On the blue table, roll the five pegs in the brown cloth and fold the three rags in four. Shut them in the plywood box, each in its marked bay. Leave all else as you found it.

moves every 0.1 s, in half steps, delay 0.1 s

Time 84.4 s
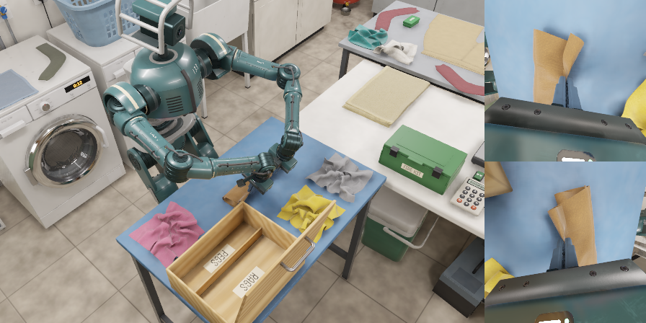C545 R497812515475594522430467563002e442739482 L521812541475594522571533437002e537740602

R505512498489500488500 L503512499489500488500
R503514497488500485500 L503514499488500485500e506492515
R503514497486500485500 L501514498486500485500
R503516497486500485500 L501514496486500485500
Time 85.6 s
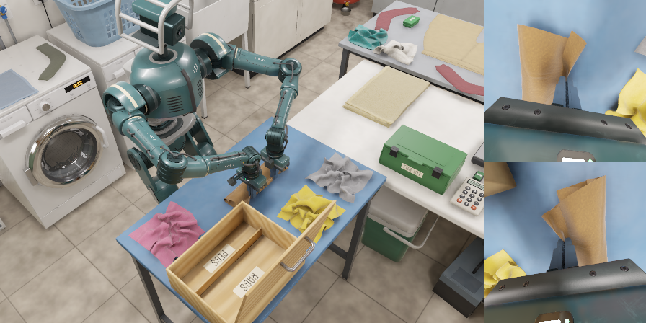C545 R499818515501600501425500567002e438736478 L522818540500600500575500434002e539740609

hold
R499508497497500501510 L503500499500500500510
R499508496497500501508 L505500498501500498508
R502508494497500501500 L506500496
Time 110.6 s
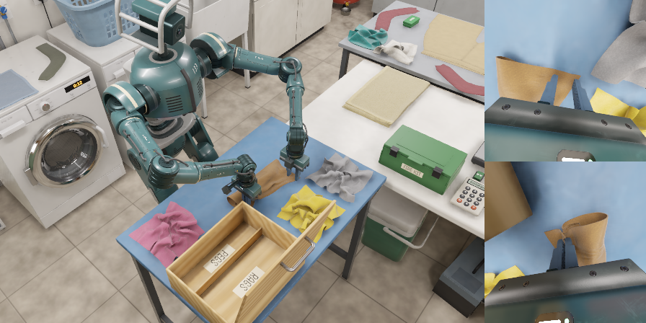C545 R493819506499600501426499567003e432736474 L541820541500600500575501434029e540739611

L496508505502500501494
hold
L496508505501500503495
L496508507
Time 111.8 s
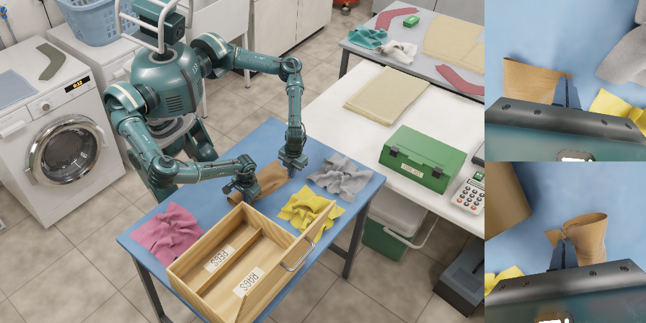C545 R493819506499600501426498567003e432736474 L539820542499600501574501433002e540739612

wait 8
R498498499 L498502506
R497490501498498499500 L496494507500500500500
R497476503 L493478508
R496462505 L490462509
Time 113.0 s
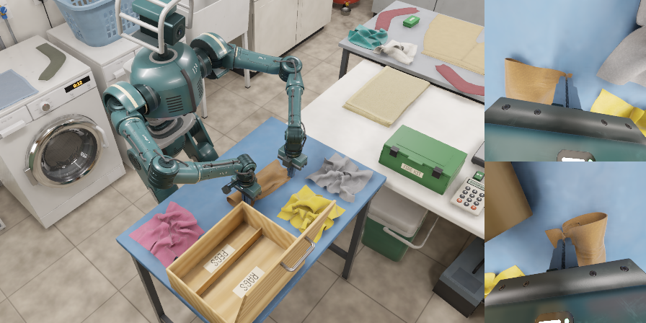C545 R493819506499600501426499567003e431736473 L539819543499600501575501433002e540739613

R494456504498500499500 L487454513
R491460508 L484454516
R488462511 L478458520
R485466514 L475460523
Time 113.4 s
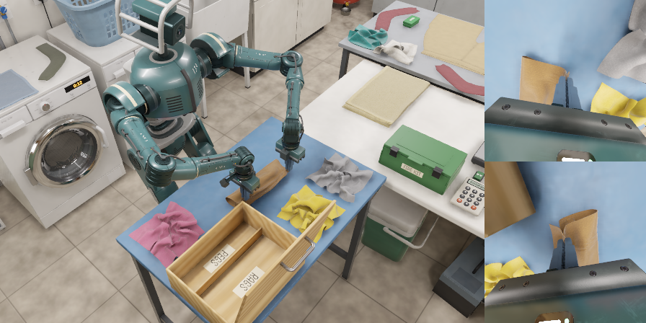C545 R492810507500600499425500567002e430732472 L536811545499600500574501433002e541735617

R484470516 L473464524
R482474517 L473466524
R478478520 L469472528
R476482521e493482496 L466478531e501482522
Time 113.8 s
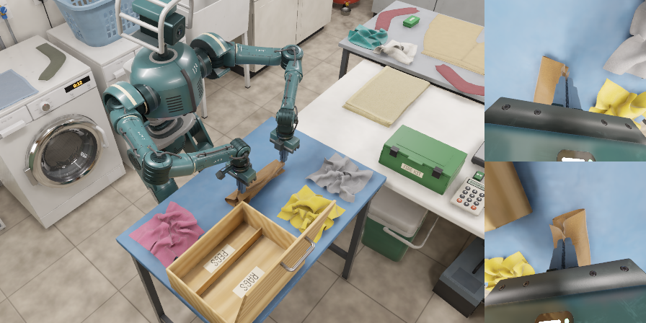C545 R488804510500600499425500567002e428728471 L530803550499600500575501433002e542732622

R473488524 L466484533
R470490526 L464488532
R470492526 L463492534
R470496526 L463494534
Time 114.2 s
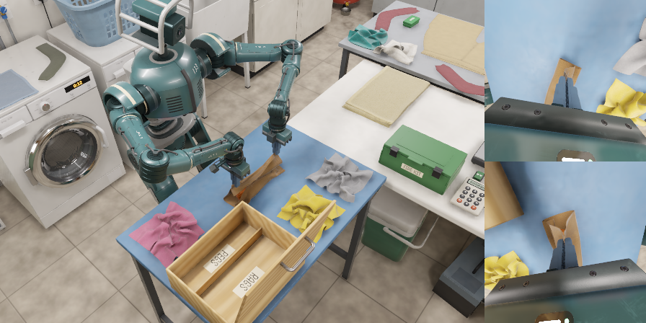C545 R483801515500600499425500567002e427725470 L523799557499600500575501433002e542729628

R469502528 L463500534
R469508529 L463508534
R469512529 L463512534
R467514529 L463516534
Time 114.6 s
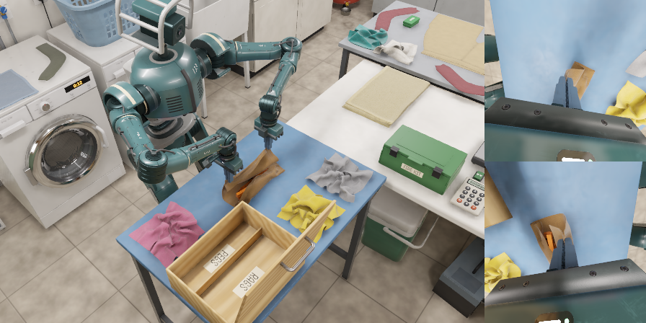C545 R477801521500600499425501567002e426726469 L515799564499600500575501433002e541729632

R469516528 L464518532
R470518526502500501500 L466522531
R472522526e505510504 L469528528
R473528524 L470534526
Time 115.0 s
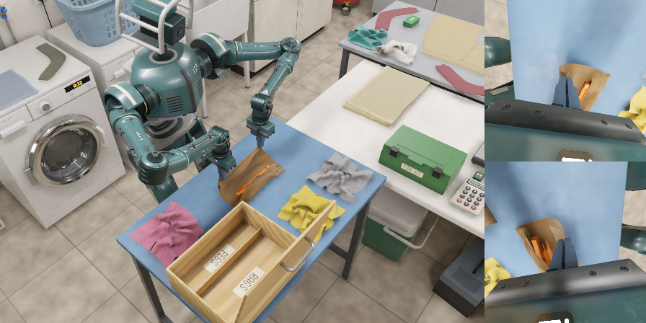C545 R470804526500600500425500566002e426728469 L508802570499600500575501433002e541732636

R475532523 L473536524
R476534519 L475540523
R479534518 L479540518
R484534516 L484540516
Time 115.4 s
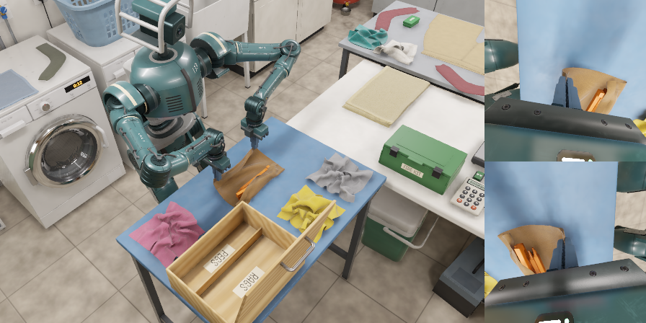C545 R465810531500600500425500567003e427732470 L502810575499600500575501433002e540736637

R490530509 L488530511
R494520504 L493520508
L497510503
R497502501
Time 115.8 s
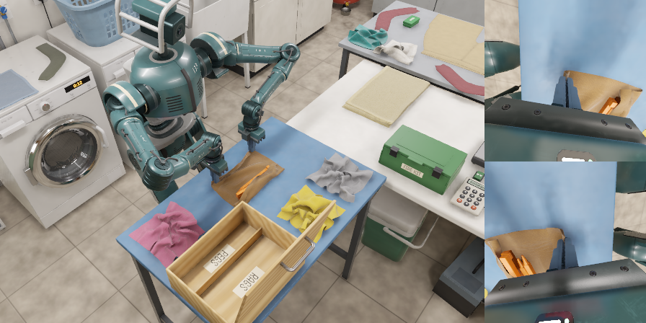C545 R462816533500600500425500567003e428736471 L499816578499600501575501433002e539739637

hold
hold
R500500500499500502504
hold
R499500502500500500507
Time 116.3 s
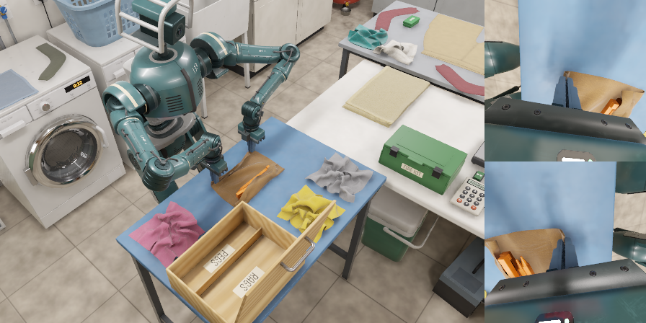C545 R462816534500600500425500566003e428736471 L499817578499600501575501433002e539740637

R497500503
R494500504500500500508
R494500504
R494496506500500500505
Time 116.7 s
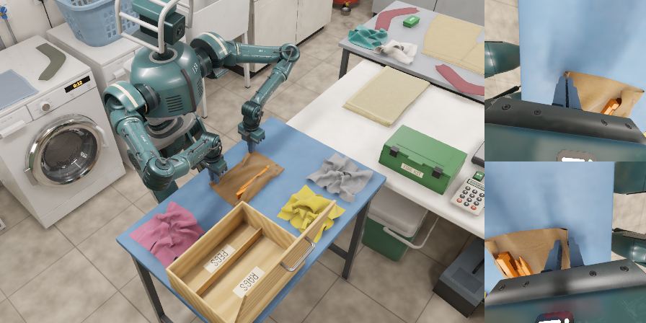C545 R461816534500600500425500566018e428736471 L499817578499600501575501433002e539740637

R491488508
R492478510500504500505
R496468511500510500500
R510468508500518500508
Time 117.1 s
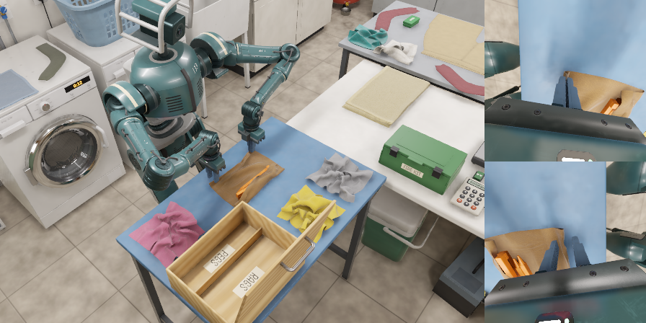C545 R460814536500600500426500567028e428735471 L499817578499600501575501433002e539740637

R525472500500528500500
R536478493500536500509e511490506
R541482491500538500500e513488506 Le502494494
R543482491500538500510
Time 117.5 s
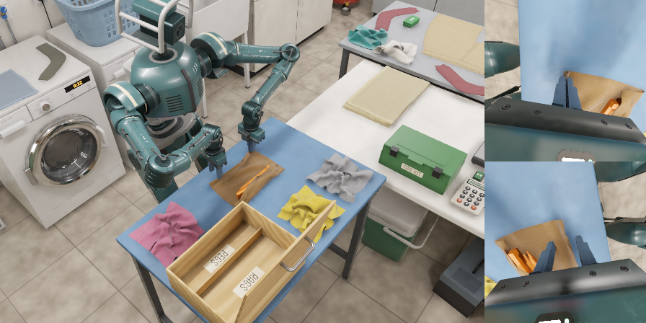C545 R464808536500600500439500580045e430733472 L499817578499600501575501433002e539740637

R541482491500536500500
R541482491500536500509
R541482491500538500500
R543482491500538500508
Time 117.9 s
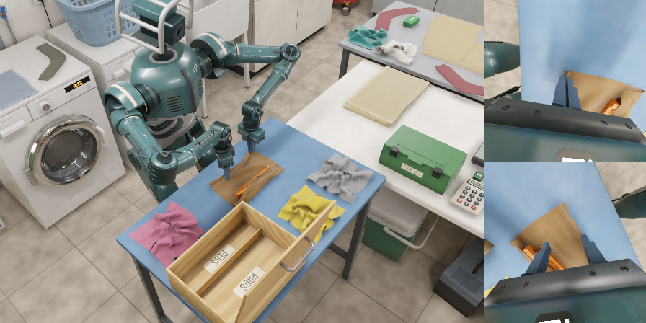C545 R473804534500600500463500593063e432732473 L499817578499600501574501433002e540739637

R543486491498536499500
R544494490499536497505
R542502487499538496500
R543506485498538493505
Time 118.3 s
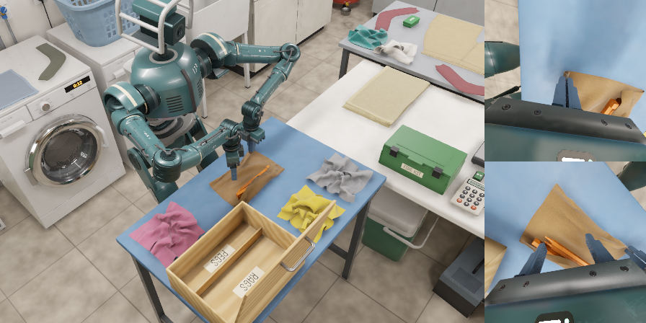C545 R482802532500600499489501599076e435731476 L499817578499600501575501433002e540739637

R543508485498536493500
R545510486498536495504
R545510486498536495500
R544510483498536493505e516502514
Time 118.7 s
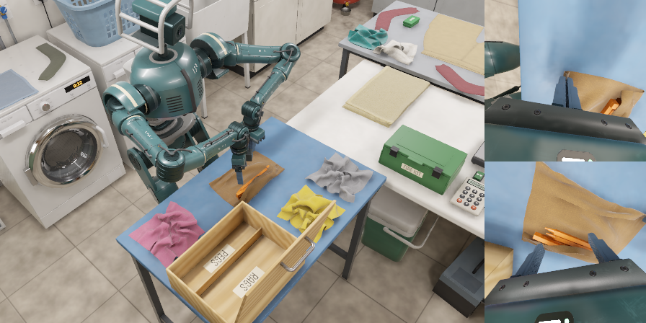C545 R491803529504600498516502599085e438733478 L499817578499600501575501433002e540739637

R544508483498536493500
R543508485498536493504
R545510486498538493500
R543510485498536493505
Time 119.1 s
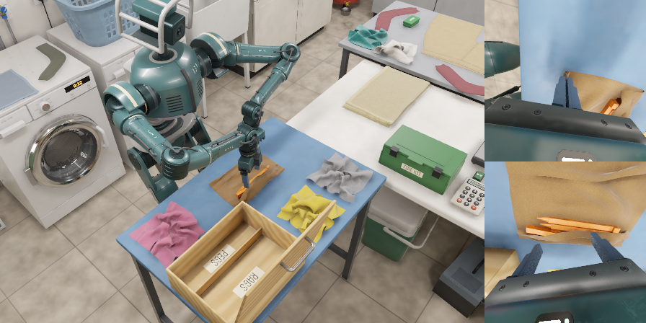C545 R500805526507600495542502591094e441734481 L499817578499600501575501433002e540739637

R541508484498534495500
R534506488498528495500
R524504491499520496500
R514502496499512497500
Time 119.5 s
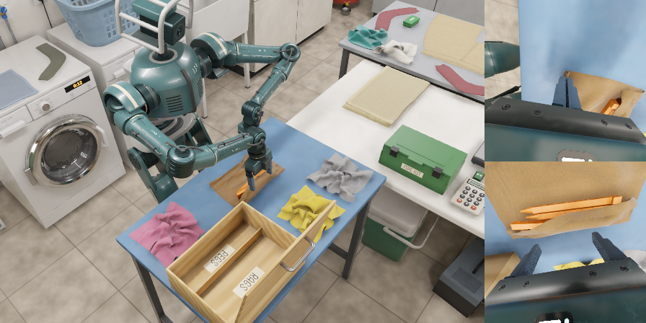C545 R508807523509599491563501578099e445736484 L499817578499600501575501433002e540739637

R505502498
R502502501500500500500
R500500500
hold
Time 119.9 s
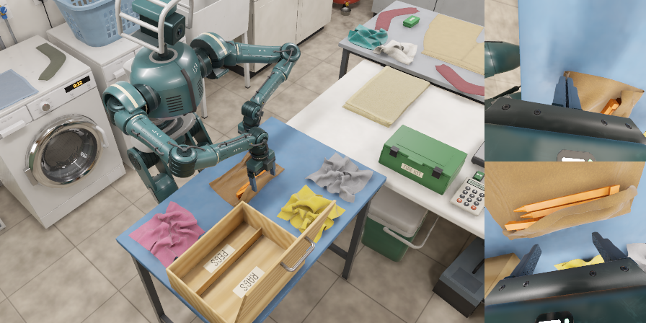C545 R510808523510599490567501575099e445737485 L499817578499600501575501433002e540739637

R499500502
R502502505
R505506510500500500494
R508508513
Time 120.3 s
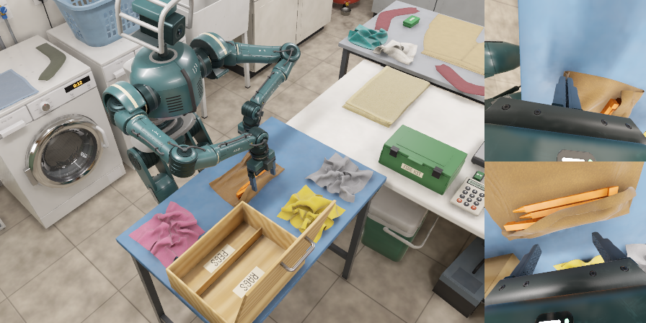C545 R511808523510599490566501575099e445737486 L499817578499600501575501433002e540739637

R507512515497500501494
R506514513
R503514510
R501512504
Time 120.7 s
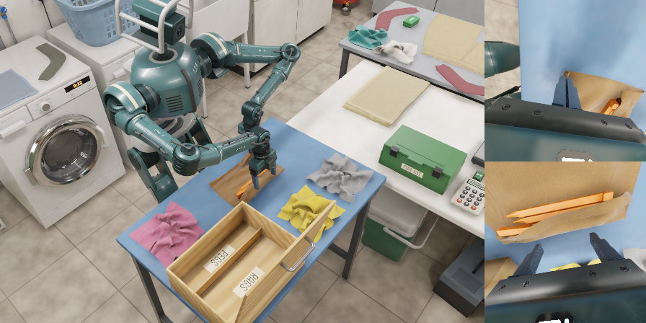C545 R512810526509599489566502575090e448738489 L499817578499600501575501433002e540739637

R499510502
hold
hold
hold
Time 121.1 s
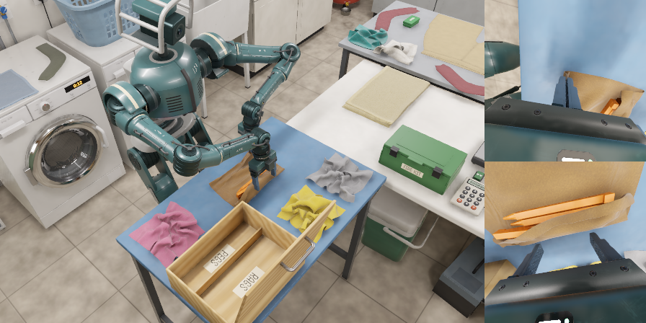C545 R512812527509599489566502575090e448740489 L499817578499600501575501433002e540739637

R497498501
R497500503
R494500504
R493500508e499494497
R491500508e501492498
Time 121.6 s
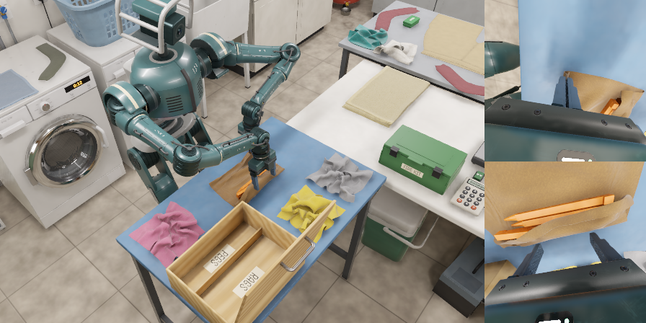C545 R511812527509599489566502575090e448740489 L499817578499600501575501433002e540739637

R491500508
R491500508
R491500508
R491500508
